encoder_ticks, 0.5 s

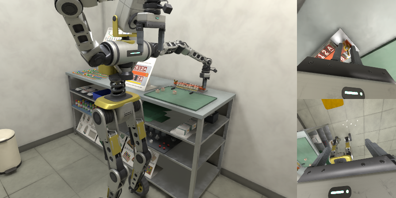R joints 148 39 -115 99 -45 98 -126, 365 -173 1267, 0 0 -100, 0 -100 0, 110. L joints -1 94 -41 46 -56 64 -16, 211 741 900, 0 0 -100, 61 -80 0, 26. Torso joints 464. Base. Camera 839 -754 1326, -60 73 -34, 76 64 2
3730,2487,743,3177,1531,3168,616,110,2039,3115,1584,2575,1414,2780,1867,26,464,0,0,2048

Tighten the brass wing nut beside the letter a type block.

3730,2486,743,3176,1532,3168,616,110,2047,3106,1593,2565,1396,2789,1741,9,464,0,0,2048
